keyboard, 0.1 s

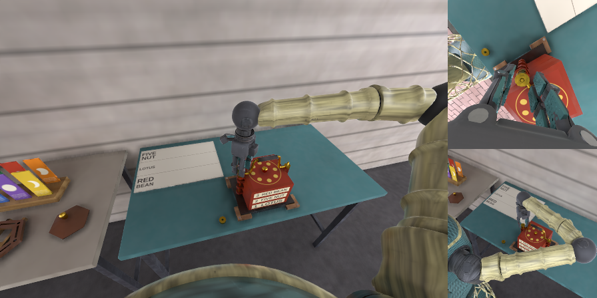R 69 493 452, 1 100 1, 55 -1 83, 37. Base. Head -10 41. Camera 694, 0 66 75, 100 0 0

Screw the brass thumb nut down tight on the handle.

> f3 q2
